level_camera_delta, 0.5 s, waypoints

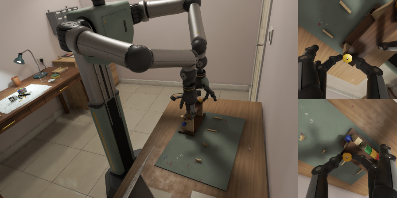R 128 629 856, 0 100 -1, -19 1 98, 21, tips 0 -21 145, 23 86 142, 0 18 146, -23 79 145. L 209 628 985, 0 100 0, -100 0 -10, 22, tips 0 21 145, 23 -78 144, 0 -19 146, -23 -79 145. Base. Camera 762, -7 51 86, 99 15 0

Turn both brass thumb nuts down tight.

R500497500500442500507t500495499i500500500m500504500r500501500 L500498500500442500507t500505499i500500500m500496499r500502501 B500499500
